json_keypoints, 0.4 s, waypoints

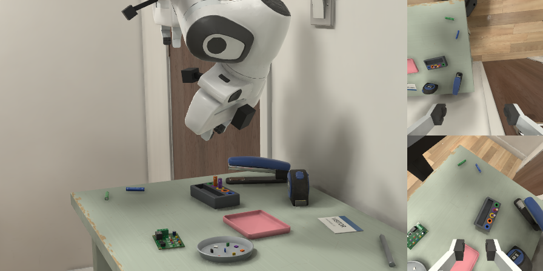R 630 -93 967, -25 48 -84, 78 62 12, 29. L 619 203 1120, 0 0 -100, 0 100 0, 80. Camera 275 -1311 1217, 26 94 -20, 96 -27 -3
{"right": {"points": [659.6, -150.4, 1067.6, 610.8, -108.0, 963.6, 648.7, -77.8, 969.6]}, "left": {"points": [618.5, 203.2, 1239.6, 618.6, 253.3, 1119.6, 618.6, 153.3, 1119.6]}}

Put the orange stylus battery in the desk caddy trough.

{"right": {"points": [678.3, -99.4, 975.5, 634.8, -20.2, 892.8, 682.1, -8.2, 893.7]}, "left": {"points": [618.5, 203.2, 1239.6, 618.5, 253.2, 1119.6, 618.5, 153.2, 1119.6]}}
